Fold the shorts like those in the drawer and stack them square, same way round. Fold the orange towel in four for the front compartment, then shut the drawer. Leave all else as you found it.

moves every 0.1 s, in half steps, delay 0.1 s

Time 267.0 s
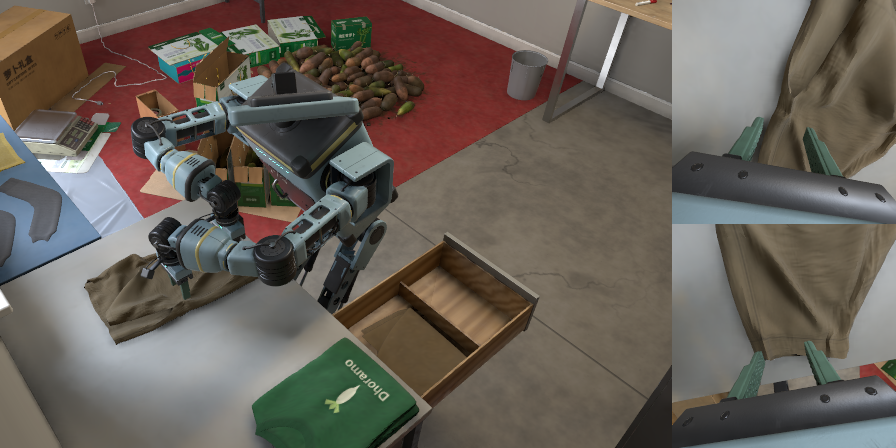C542 R427827572500600500434500575056e368756619 L399827530501600500434500575056e470766504

R423464536e463472581 L527470506503500496500
R423464536500500500500e469478582 L527470506505500497500
R423464536e472482585 L527468506505502495500
R422464534e476484585 L530470505503500494500
R424464532e483486578 L527468506503500496500
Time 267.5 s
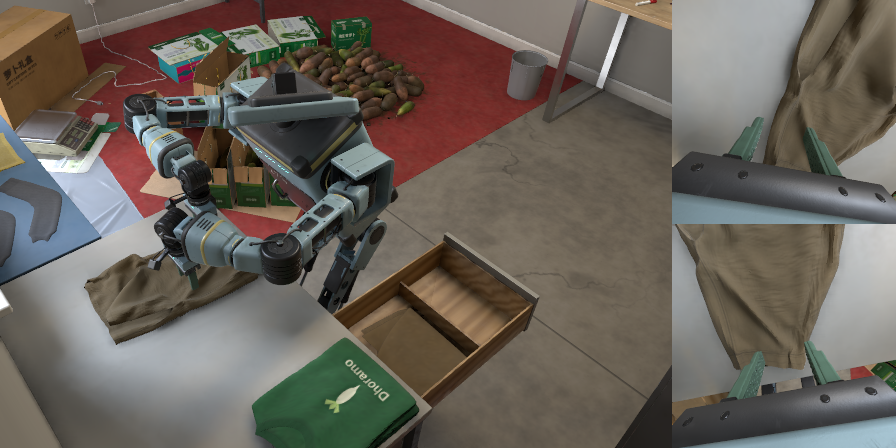C542 R406817582500600500434500575056e358750642 L406819531504600504434500575056e474761501

R427468525e490488565 L527470506505500497500
R429468513 L527470506505500495500
R433472499500500500500 L527470506503500494500
R435472490 L527468506503500496500
R439474486 L527472506503500496500
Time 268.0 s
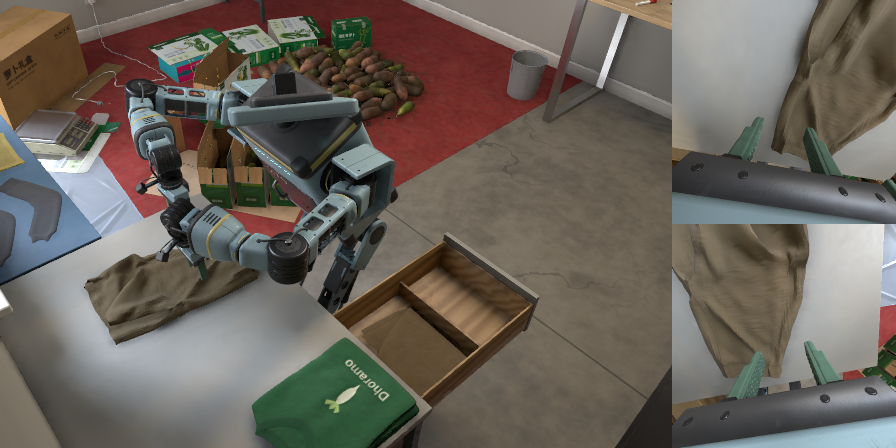C542 R387808587500600500434500575056e355748658 L413810533508599507434500575056e479757498

R443476487 L525474506503500494500
R447478488 L523474506
R451480488 L521476505503502496500
R457482489 L520478503
R463486490e500492498 L516482503503500496500
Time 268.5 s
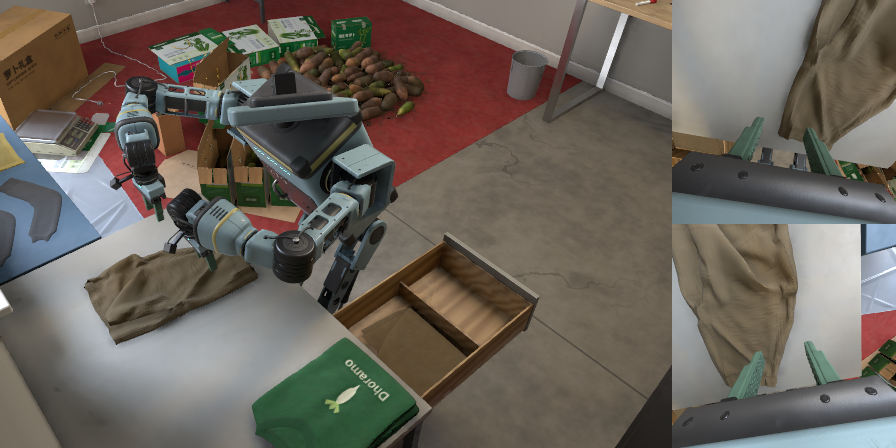C542 R372802584500600500434500575056e355747659 L420803535511599509434500575056e482754497

R467488493e500492498 L514484502
R471488493e500494498 L512486504502500498500
R477490494e498498498 L510490504502500498500
R483492495e498498498 L508492501
R490496496e498500500 L506494501
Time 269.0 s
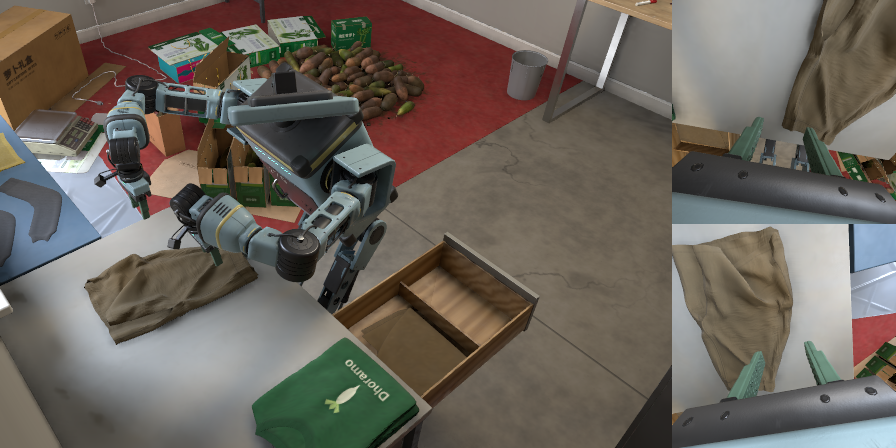C542 R363799582500600500434500575056e356745659 L423799536513599511434500575056e484753496

Re498498500
R500500500 L500500500
hold
hold
hold
B502497500
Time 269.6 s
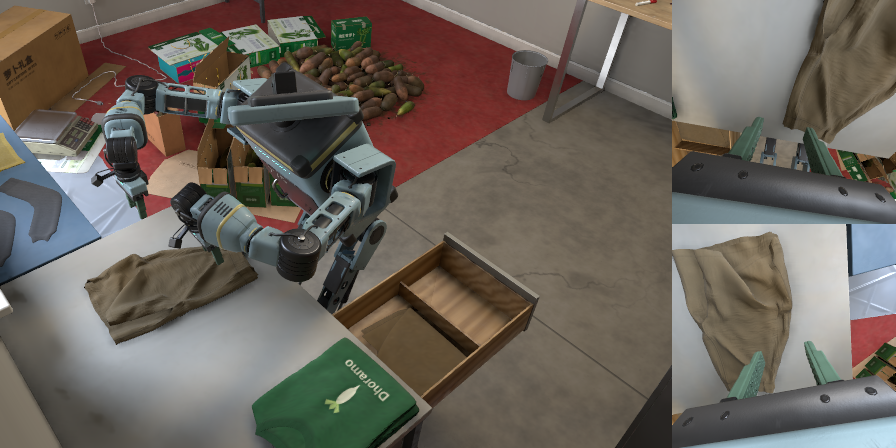C542 R362798582500600500434500575056e356745659 L424798536513599511434500575056e485752496

B506491500
B512483500
B516477499
B517475499
B515479499
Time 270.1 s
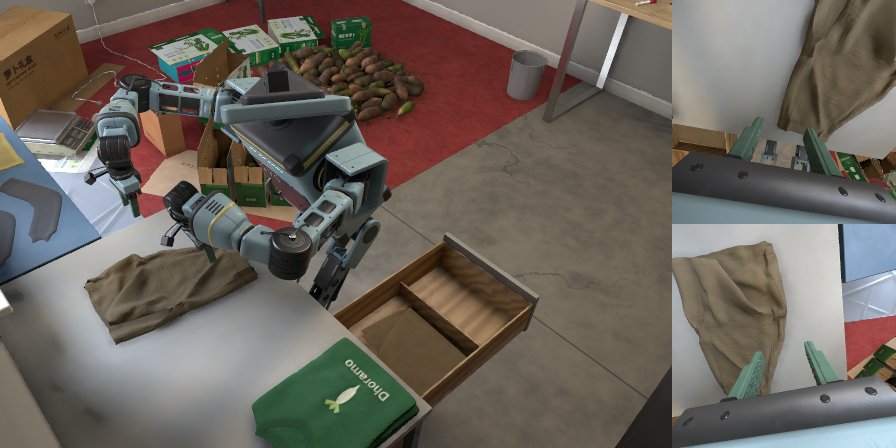C542 R355798584500600500434500575056e348745660 L417798538513599511434500575056e477752497

B510486500
hold
hold
hold
hold
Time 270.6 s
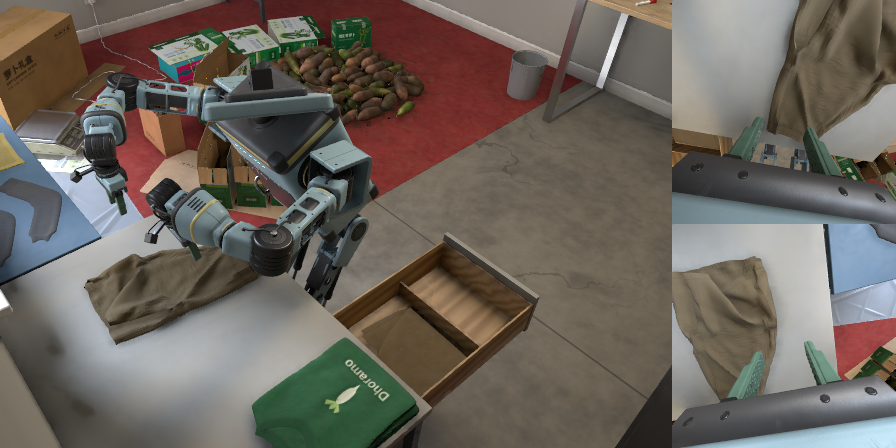C542 R347798586500600500434500575056e341745663 L409798540513598511434500575056e469752499

hold
hold
R500500500
hold
hold
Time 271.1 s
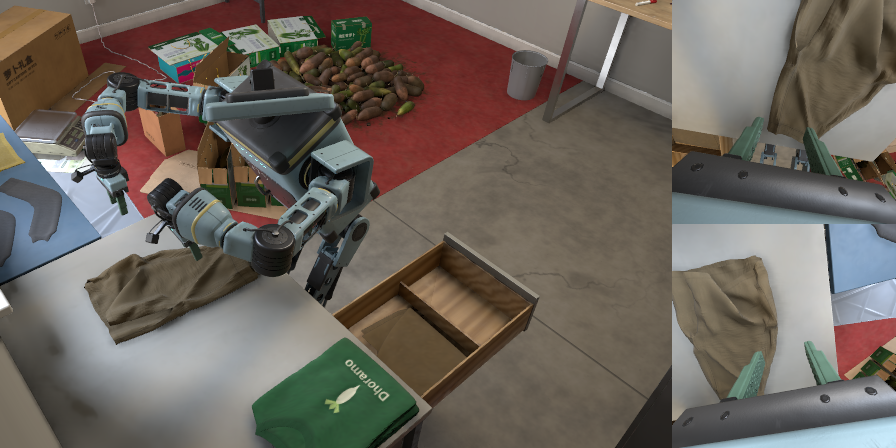C542 R347798586500600500434500575056e341745662 L409798540513599511434500575056e470752499

R496506497498500500494 L502504511500500500494
R493512493496502499500 L506510523498502500500
R491516491494502499500 L508516536496502497500
R490520488492502499500 L511520546496504497500
R484526485490502500500 L514524555496504497500
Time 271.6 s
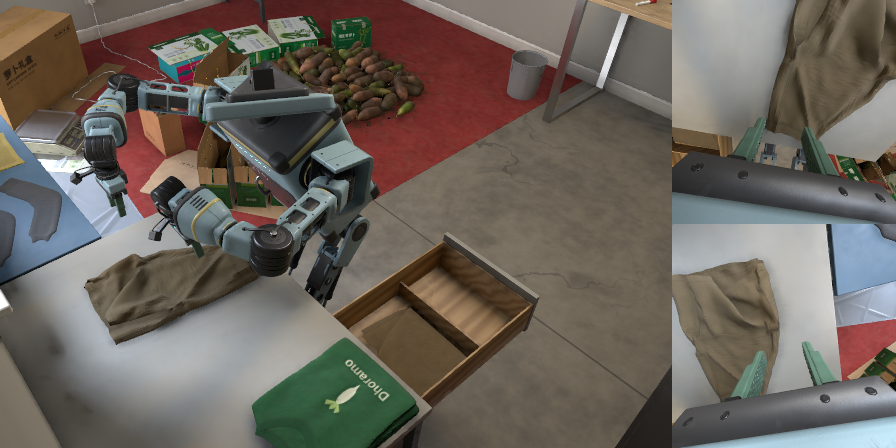C542 R346800584500600498435502576050e341747663 L410800544514599510435501576050e468753500

R482530483490504500500 L516528563496504497500
R481534479488504498500 L517532574494504497500
R479536476486504500500 L519534582494506497500
R477538478484504499500 L521536584494506497500
R479538478486504500500 L519536584494506497500
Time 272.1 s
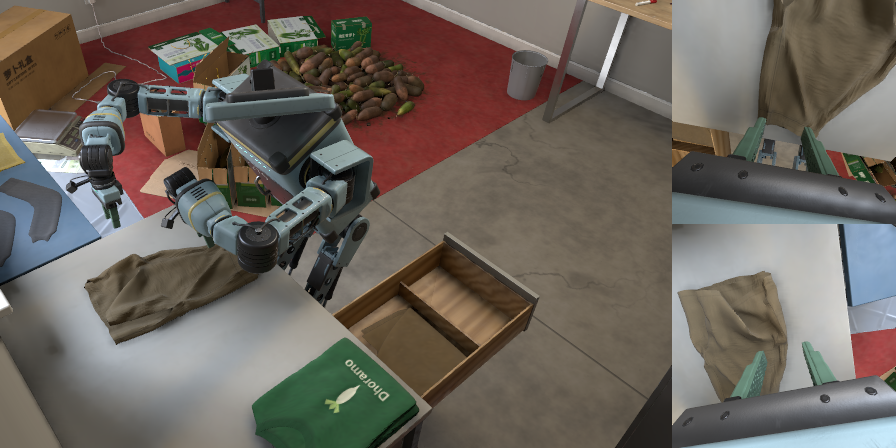C542 R341809579501599487437510577050e340752663 L414808562516599505439506579050e459755505

R481538477486502498500 L518536580492506497500e444506546
R485538477486502498500 L516538576492506497500e446506548
R487538482488504498500 L510542564492506499500
R490538484490504498500e500516500 L503546555490508500500
R491538482490504498500 L498548548490510500500
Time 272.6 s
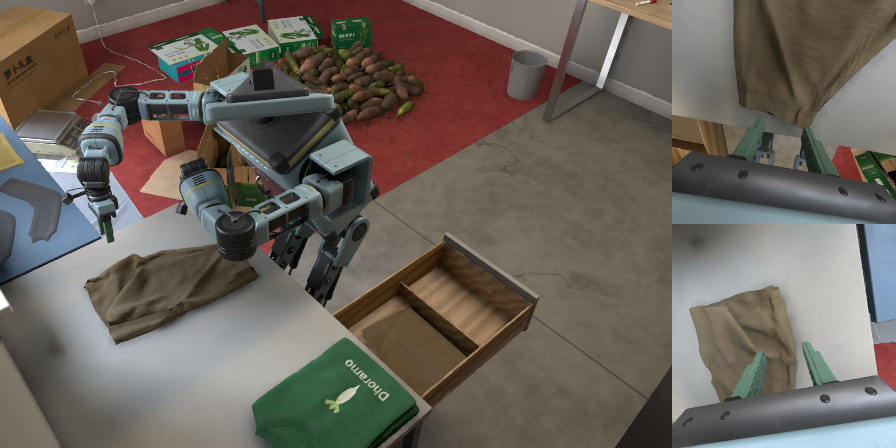C542 R337819574502597475440521577050e339759664 L418818583519598497443513581050e444758518

R491538482488504498500 L497550546490508500500
R492538485488504498500 L497548542490508500500
R492530485490502498500 L498542538489508502500
R494526487492502499500 L499534532492506501500
R496524489494502499500 L498528526494504501500
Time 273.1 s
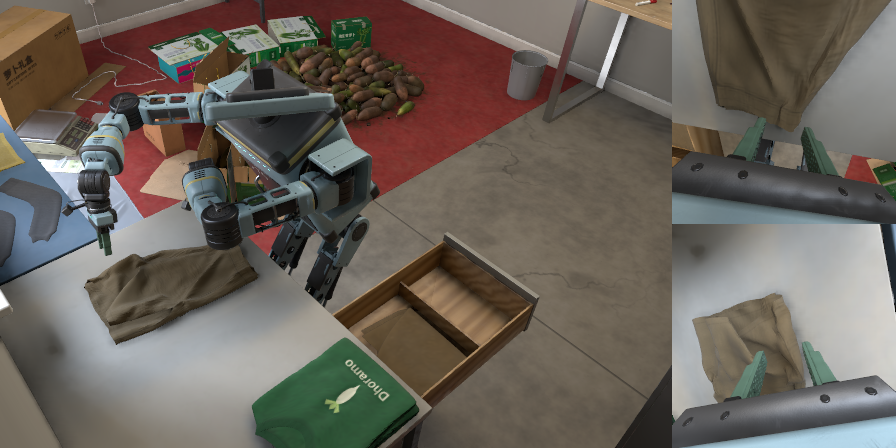C542 R335829570503594466443529577050e339765664 L418831595518597485450522584050e434763532

R495518493496502499500 L499524520496504501500
R497512493496502499500 L499518516496504501500
R499506496 L501510508
L500502502
hold
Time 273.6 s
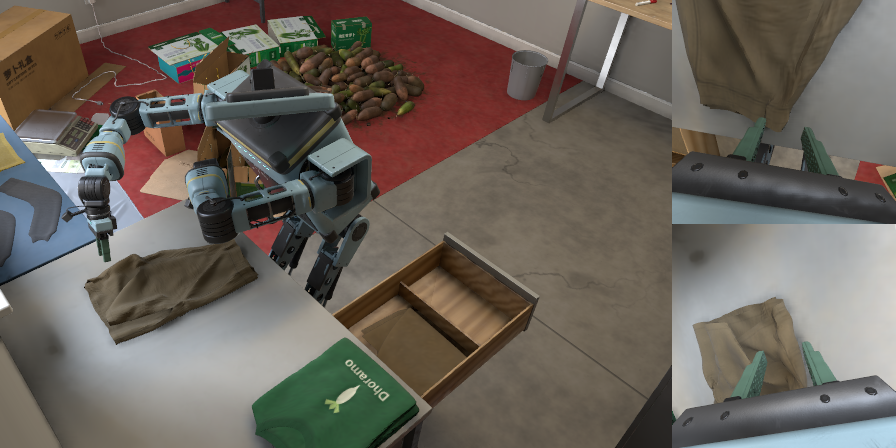C542 R334833568503593462444533576050e340768664 L418836600517597480453525584050e430766539

hold
R502506500503498505500 L500506498504500503492
R504510501509498508500 L503514496509502506500
R506516499516496513500 L506524491515504510500
R508522499522496516500 L504530488518504515500
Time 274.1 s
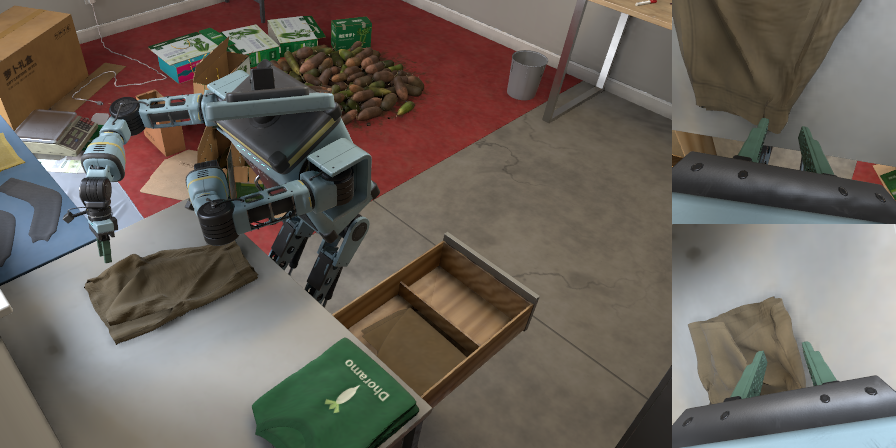C542 R334834568501594465443529577050e340768662 L418838600515597483453522585042e431767537

R510526500521494518500e505488456 L504532488518504515500
R508526499520494515500 L506532491516504515500
R506526499513496510500 L505528495511502510500
R504528501 L503526496
R500524502 L500520498
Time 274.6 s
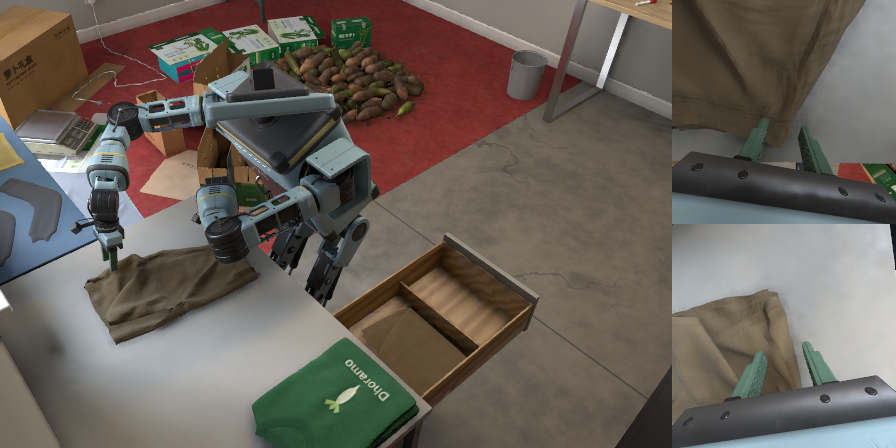C542 R336841567489598481437508577050e341766652 L419846597502600497454504589042e438773527

R498516500 L498514500
R500508498 L500508500
hold
hold
hold
